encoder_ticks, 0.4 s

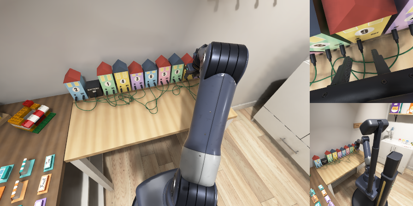R joints 30 44 63 16 51 -38, 627 -277 81, 43 0 -90, -1 -100 0, 44. Torso joints 326. Base. Head -16 48. Camera 17 130 601, 64 -19 -74, -28 -96 0
2395,2552,2768,2235,2627,1616,44,326,0,0,2048,1861,2591

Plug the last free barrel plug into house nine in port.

2452,2398,2899,2251,2668,1561,70,326,0,0,2048,1862,2591
